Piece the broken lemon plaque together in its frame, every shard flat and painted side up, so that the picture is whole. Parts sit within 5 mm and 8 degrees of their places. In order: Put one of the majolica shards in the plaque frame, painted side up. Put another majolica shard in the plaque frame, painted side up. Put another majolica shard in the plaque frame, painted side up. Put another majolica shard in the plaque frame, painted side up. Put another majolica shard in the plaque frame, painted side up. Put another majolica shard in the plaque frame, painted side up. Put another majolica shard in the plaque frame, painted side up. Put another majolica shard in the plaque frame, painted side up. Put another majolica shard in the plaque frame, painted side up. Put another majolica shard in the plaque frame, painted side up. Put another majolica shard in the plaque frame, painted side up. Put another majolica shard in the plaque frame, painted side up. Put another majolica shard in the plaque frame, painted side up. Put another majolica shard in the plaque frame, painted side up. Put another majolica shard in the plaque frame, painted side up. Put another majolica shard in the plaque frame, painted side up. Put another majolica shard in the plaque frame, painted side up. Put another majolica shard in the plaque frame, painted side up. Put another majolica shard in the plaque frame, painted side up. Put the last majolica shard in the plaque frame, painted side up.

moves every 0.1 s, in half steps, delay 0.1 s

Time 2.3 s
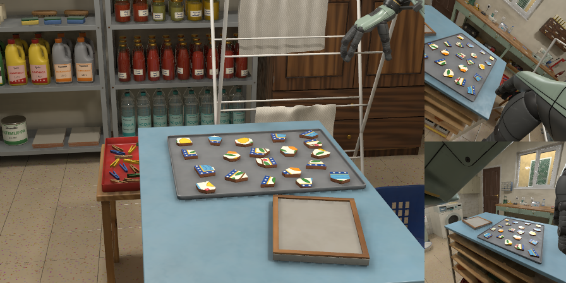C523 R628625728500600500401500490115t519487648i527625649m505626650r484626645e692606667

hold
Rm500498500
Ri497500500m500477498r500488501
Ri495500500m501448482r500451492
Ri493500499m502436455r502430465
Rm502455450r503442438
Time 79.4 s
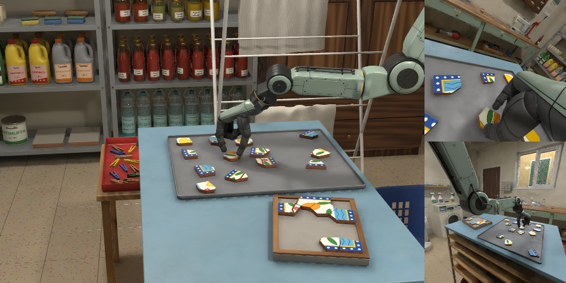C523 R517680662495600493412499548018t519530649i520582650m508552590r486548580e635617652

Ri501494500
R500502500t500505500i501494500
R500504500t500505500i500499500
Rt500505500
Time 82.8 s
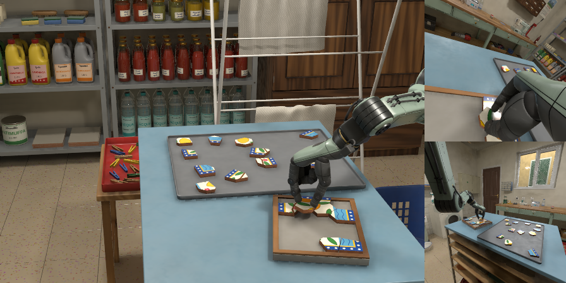C523 R561671569495600494416499555011t519535649i521576651m509553576r486551567e650618623

hold
hold
R500504502494500502500
R500508504492502504500
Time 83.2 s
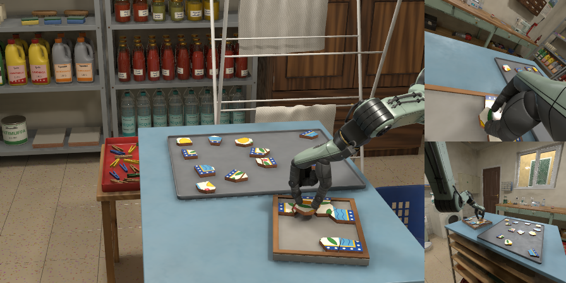C523 R562672568495600493416499555011t519535649i521576651m509553576r486551567e650618623

R500510504
R500510502498500502500
R500510502
R500510500
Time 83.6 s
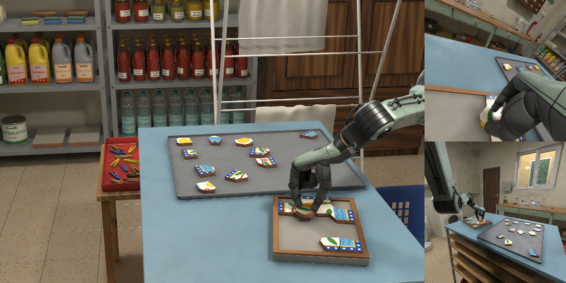C523 R562674569493599490417500555011t519535649i521576651m509553576r486551567e651619625

R500508502
R502506504
R502504504
R502502504
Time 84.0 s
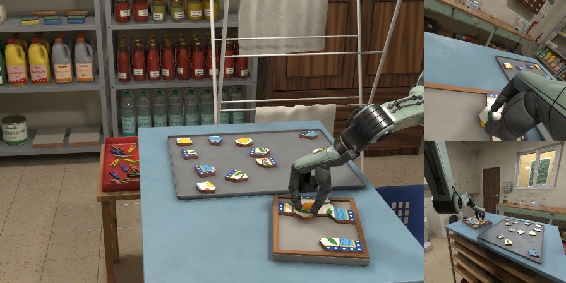C523 R562676569493599490417500555011t519535649i521576651m509553576r486551567e651619626

hold
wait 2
Rt502517495i503482494m500501501r500500501
Rt501510497i501490497m500501504r500499505
R500500500t500501499i500499499m499499511r500499506
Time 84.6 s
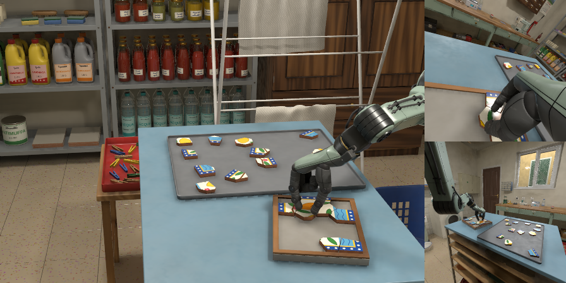C523 R562676570493599490417500555011t519535649i521576651m509553576r486551567e652619626

Rt500498499i499503499m499499507r500497509
Rt500498500r500498508
Ri499503500m500500503
R500492500i500501500m500500503
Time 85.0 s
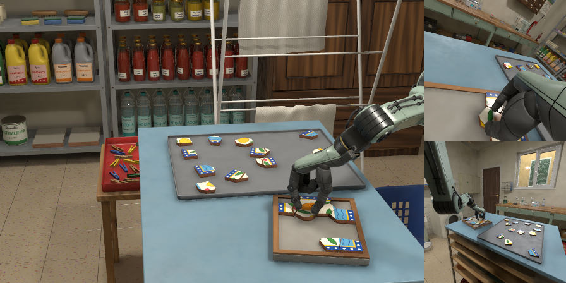C523 R562676569493599490417500555013t519534648i521578650m508553585r486548577e652619626

R500480500
R498474506t500497500i499503500m500500503
R494474518500502500500t500496500i499504500
R489480540500504500500
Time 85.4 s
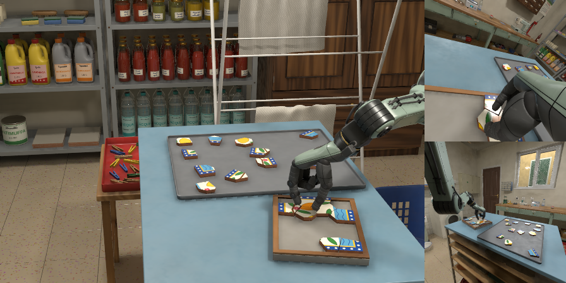C523 R562672570493599490417500555015t519532649i520580650m508552588r486548580e652619626

R482492564500506500500
R476500589500510500500i500501500
R471500609500512500500
R467500621502512500500
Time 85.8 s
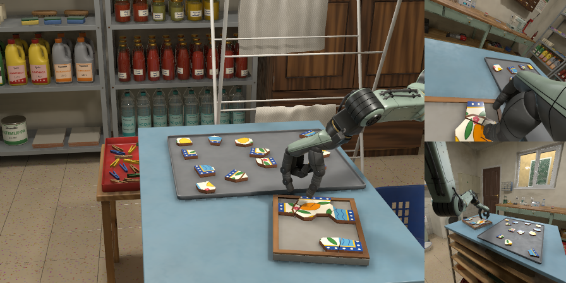C523 R558670583492599490419500559020t519529649i520583650m508552590r486548580e653621632

R467500623502512500500
R467500623502512500500
R467500623502512500500
R467500623502512498500
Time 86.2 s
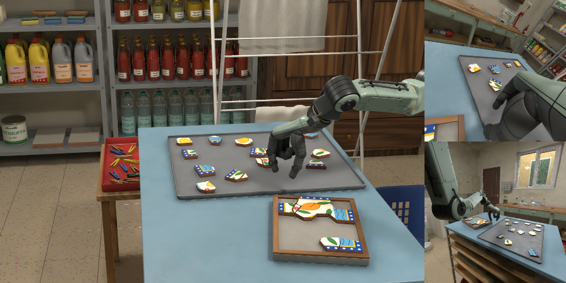C523 R550670610492599491425500566020t519529649i520583650m508553590r486548580e655622640

R465500623502512500500
R465500623504512500500
R467500623504514500500
R465498621502514500500
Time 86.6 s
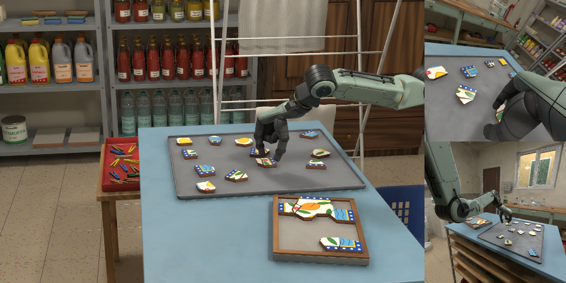C523 R543670637493599492431501572020t519529649i520583650m508553590r486548580e653622645

R465500621502512500500
R465500623504512500500
R465500623504512500500
R469504613502512500500
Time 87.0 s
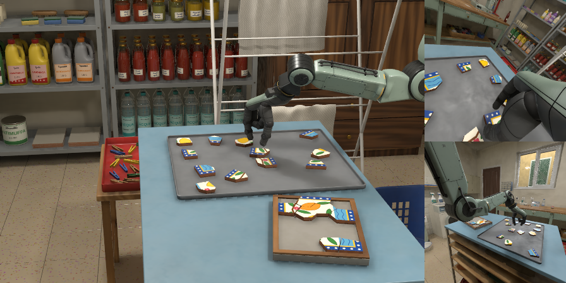C523 R535670664493600493438501579020t519529649i520583650m508553590r486548580e647621650

R472512597502510500500
R478516573502508502500
R487516546
R495512524502502500500
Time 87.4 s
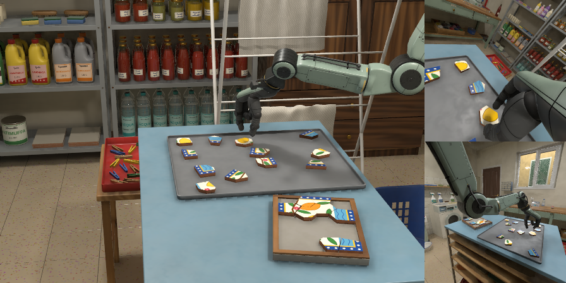C523 R529672686493600494444501583020t519529649i520583650m508553590r486548580e639618655

R496504508502502500500
hold
hold
hold
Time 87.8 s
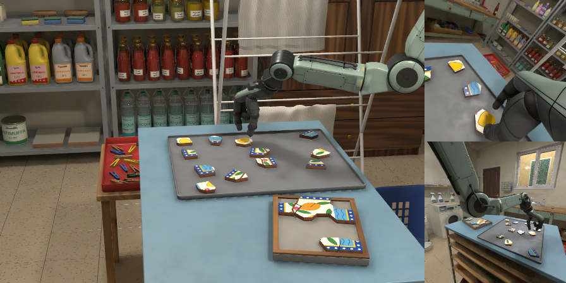C523 R528674689493600494445501584020t519529649i520583650m508553590r486548580e637618656

R500500500
R500502500
R500510500
R500518498502500502500
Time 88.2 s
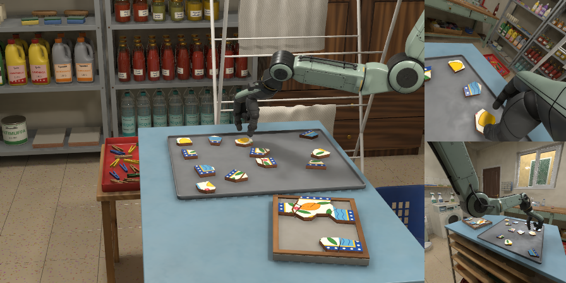C523 R528674689493600495445501584020t519529649i520583650m508553590r486548580e637618656

R500522498
R500524500
R500518500
R500514500502502500500t500503500i500499500
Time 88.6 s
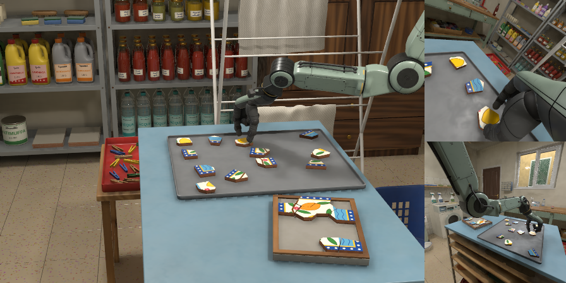C523 R528679689492600495445500584020t519529649i520583650m508553590r486548580e638618656

R500508500t500506500i500496500
R500504500i500496500
Rt500505500i500495500
R500504500t500505500i500495500
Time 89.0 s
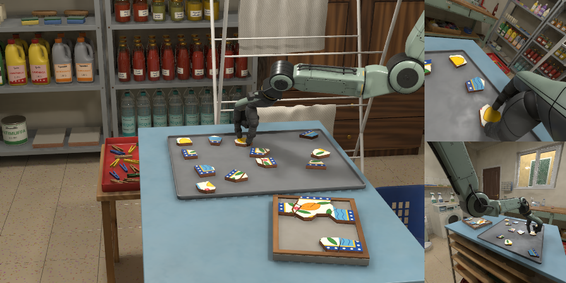C523 R528680689492600496446499584015t519533649i520580650m508552590r486548580e637618656

Rt500505500i500498500
Rt500506500i500500499
Rt500507499
Rt500507499
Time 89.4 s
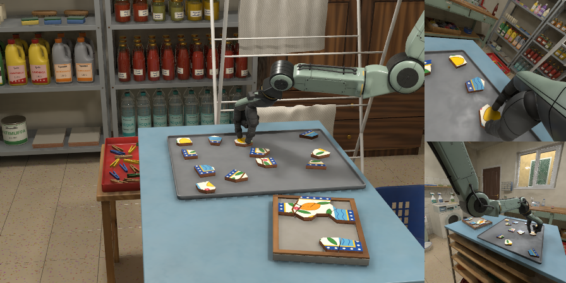C523 R528680689492600496446499584011t519536650i520580650m508553590r486548580e637618656

Rt501505499i501497500
Rt501511497i501489498m500500497r500501498
R502502502t502517495i502482496m500499496r500500496
R502488500t502519494i503481495
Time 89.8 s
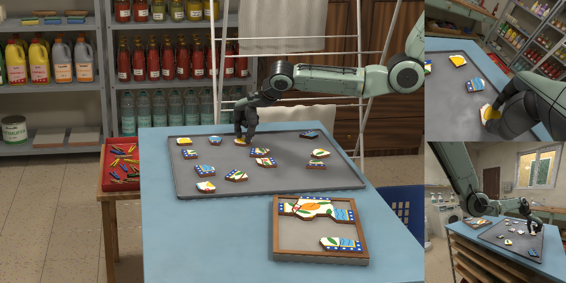C523 R528680689492600496446499584010t519538649i520582650m508553588r486549578e637618656

R502472498500498500500m500500496r500500497
R504464488500496500500m500500496r500500497
R507464476500492500500m500500496r500500497
R517464452500484500500m500500496r500501497
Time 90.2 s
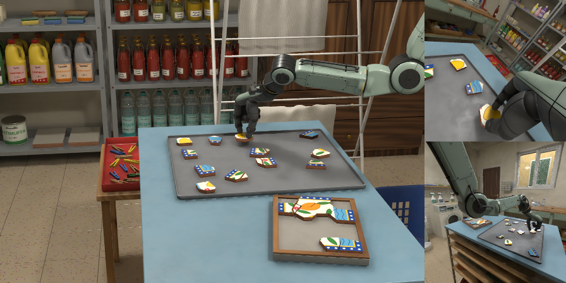C523 R529675687492600496444499583009t519538649i521581651m508552583r486548574e639618655

R524468425500476500500m500500496r500501497
R532478403500470500500
R537490389498464500500m500501497r500501497
R541498381498462498500
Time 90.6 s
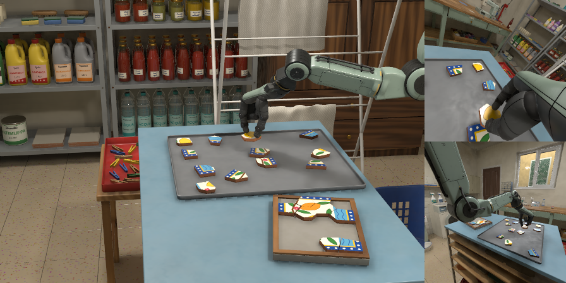C523 R535669670493600495429498571009t519538649i521581651m508552579r486549571e647621652

R539500381498460498500
R539500381498460498500m500501498r500502498
R539502383498462498500
R539502381498462500500
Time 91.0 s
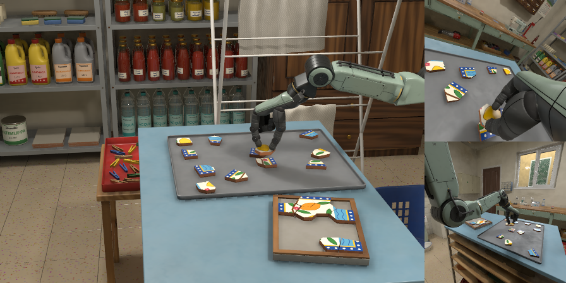C523 R544668644495600494412499547010t519538649i521581651m508554576r486551568e659623649

R539500381498460500500
R539500379498460498500
R539500381498462498500
R539502381496462498500
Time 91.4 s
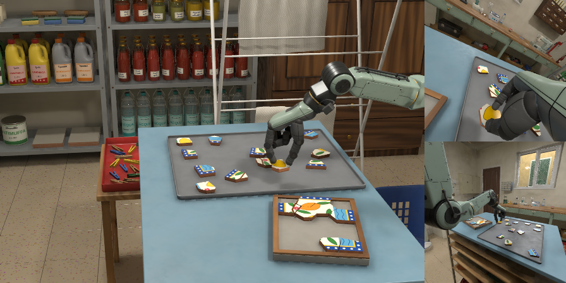C523 R553668618497600493402499520010t519538649i521581651m508554575r486552567e665624648

R539502379496460498500
R539500379498460498500
R539500381498460500500
R539500381498460500500
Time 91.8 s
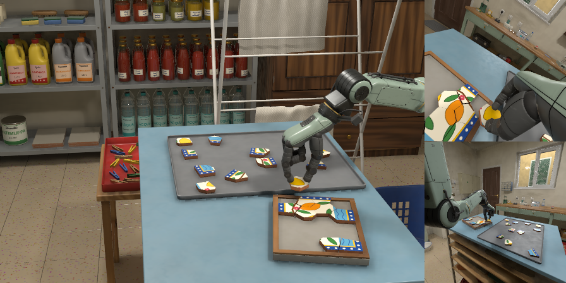C523 R561668592500600493400500490010t519538649i521581651m508554575r486552567e665624646

R537500381498462498500
R533504395496466498500
R528510415496472498500
R520514439498482498500
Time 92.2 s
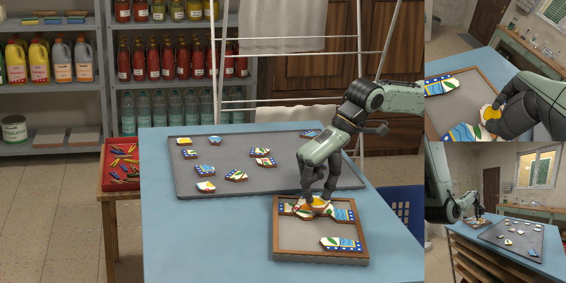C523 R570669568503600492407500464010t519538649i521581651m508554575r486552567e662623641

R511514464498488500500
R504508482
hold
R500500500
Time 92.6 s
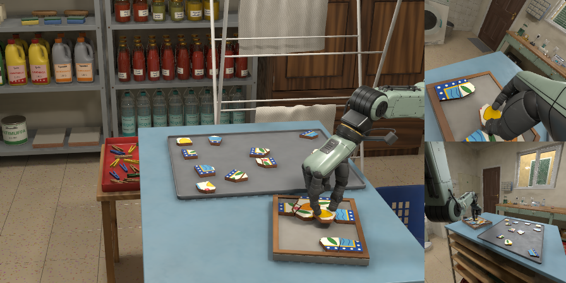C523 R572672561503600492410500457010t519538649i521581651m508554575r486552567e660623639

hold
hold
R502504502496504498500
R502508502494506498500
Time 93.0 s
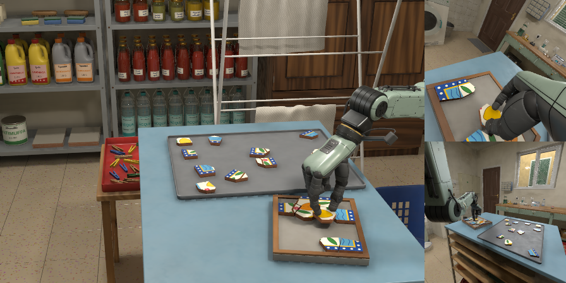C523 R572672561504600491409500458010t519538649i521581651m508554575r486552567e660623639

R502510502496504498500
R500510500
R500510500
R500510500
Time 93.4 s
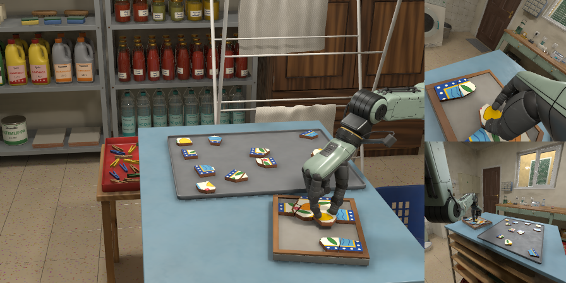C523 R572674561505599489408500460010t519538649i521581651m508554575r486552567e661623639

R500508502
R502506504
R502504506
hold
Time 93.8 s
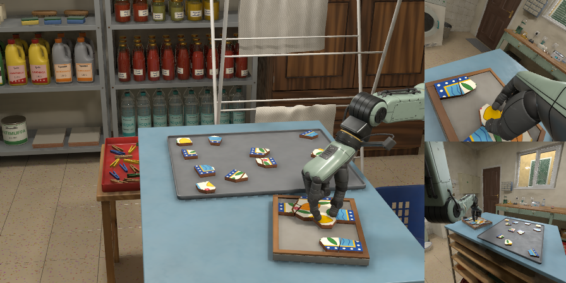C523 R573676562505599489408500460010t519538649i521581651m508554575r486552567e661623640

R500500502
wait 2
Rt502517494i502482495m500500501r500499501
Rt501508497i500489497m500499506r500498505
Rt500497499i499496499m500499507r500497509
Rt500494500i499499500m500498510r500500508
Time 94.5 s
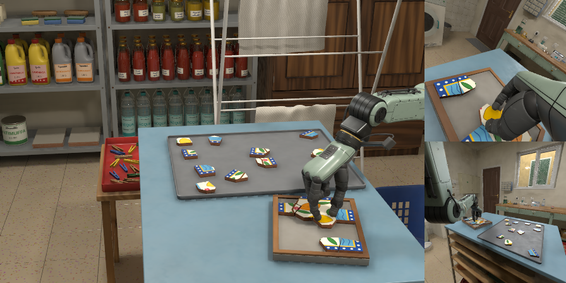C523 R572676562505599489408500460010t519538649i521581650m508554577r486551569e661623640

Rt500494500i500499500m500500504r500499507
R502500502m500500503r500499505
R502494502m500500503
R500482500t501500500
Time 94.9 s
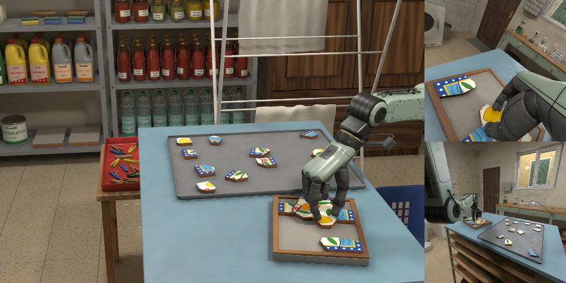C523 R573676562505599489408500460015t519532649i520580650m508552585r486549579e662623640

R500474506500498500500m500500503
R501472520500494500500t500501500
R503480542500486500500t500501500
R506490570500476500500
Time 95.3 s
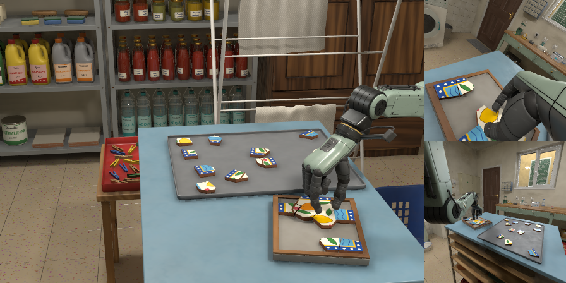C523 R573671564504599489409499458015t520532649i520580650m508552589r486548580e662623641

R506498590500468500500
R507500600502464500500
R507502602502464500500
R507500606502462500500
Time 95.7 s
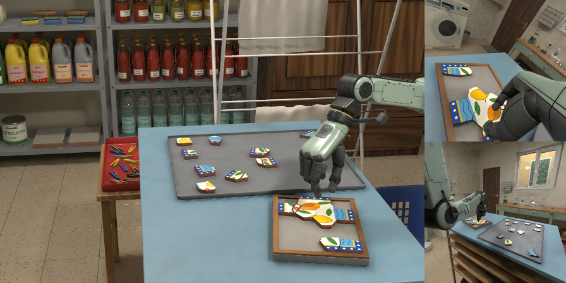C523 R574670582506599491421499439014t520533649i520580650m508552589r486548580e668624648

R509502610502460500500
R509500612502460500500
R509502614504460498500
R507500618504458498500
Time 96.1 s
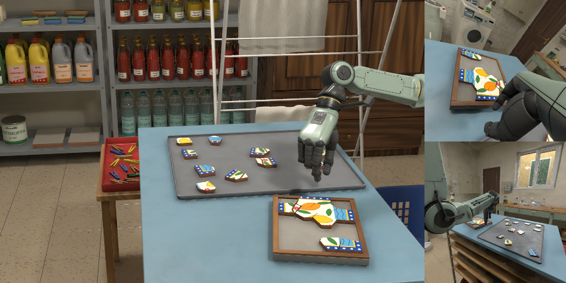C523 R576670606507599493442498418014t520533649i520580650m508552589r486548580e670625650

R507500626504456500500
R509504628504456500500
R509512614504460498500
R506516592504468496500
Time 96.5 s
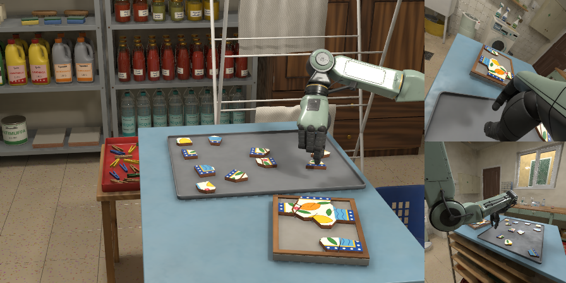C523 R578670633507600496472498404014t520533649i520580650m508552589r486548580e662624653

R504518560504478496500
R501516534504486498500
R500508516
R500502504
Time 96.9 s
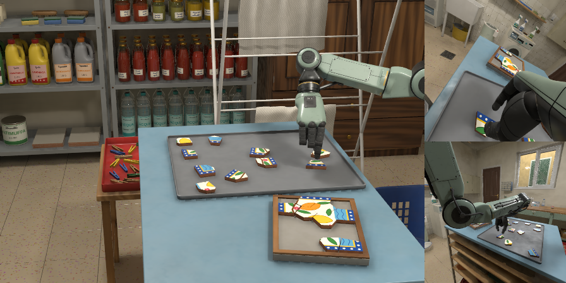C523 R579674648508600498489499401014t520533649i520580650m508552589r486548580e655623656

hold
hold
R498508500
R498518500
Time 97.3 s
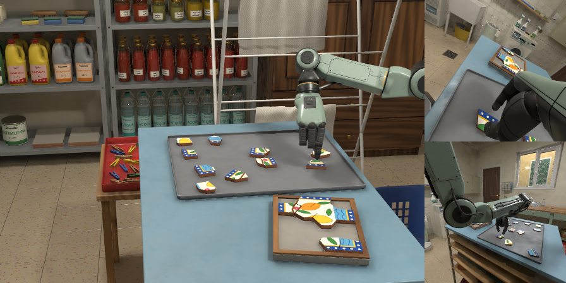C523 R579674648509600499490500401014t520533649i520580650m508552589r486548580e654622656

R500524500
R500524500
R500518500
R500512500t500501500i500497500
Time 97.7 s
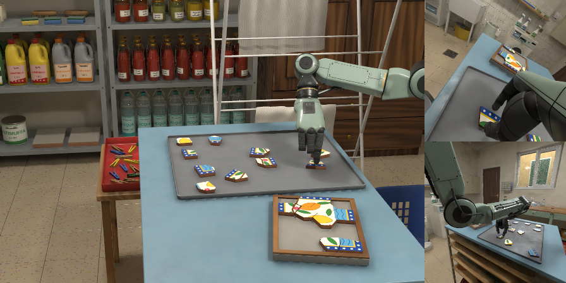C523 R578679648509600499490500401014t520533649i520580650m508552589r486548580e654622656

R500508500t500505500i501494500
Ri501494500
R500502500t500504500i501494500
R500504500t500504500i501493500
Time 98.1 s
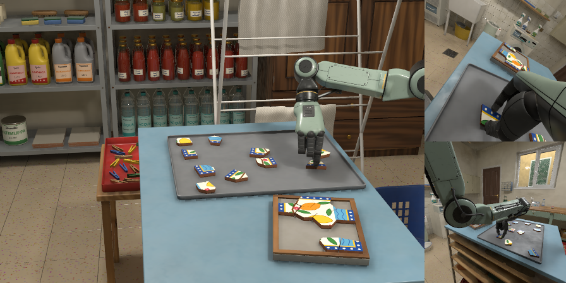C523 R578680648509600499490500401009t520536649i521576651m508552589r486548580e654622656

Rt500499500i501493500
Ri501492499
Ri501491499
Rt500506499i500494498r500500499
